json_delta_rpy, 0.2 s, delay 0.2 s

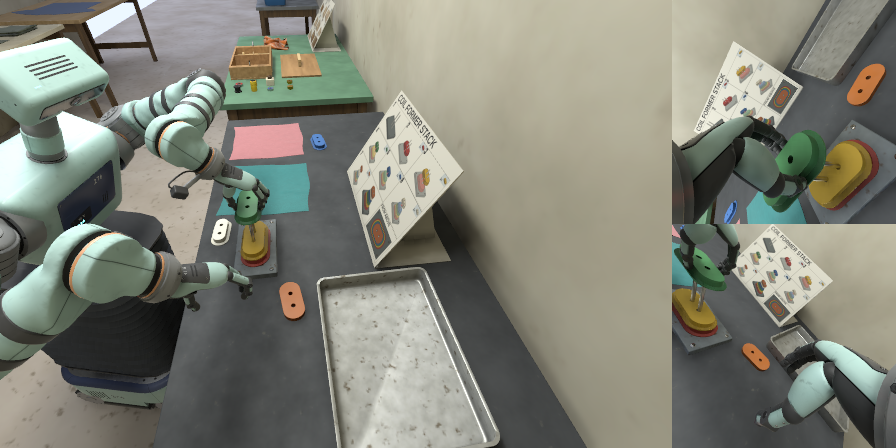R 601 -265 952, -5 12 -99, 87 49 2, 64, tips 13 1 104, 18 77 106, 3 78 105. L 573 -23 949, -5 19 -98, -97 -25 0, 40, tips 12 -12 104, 17 -65 106, 3 -64 105. Base. Camera 824 -557 1403, -8 74 -67, 99 11 0

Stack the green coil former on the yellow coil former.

{"left": {"position": {"x": 0.8, "y": -3.2, "z": -9.1}, "rotation": {"roll": 0.2, "pitch": -0.3, "yaw": 0.7}, "grip": 0.31}}
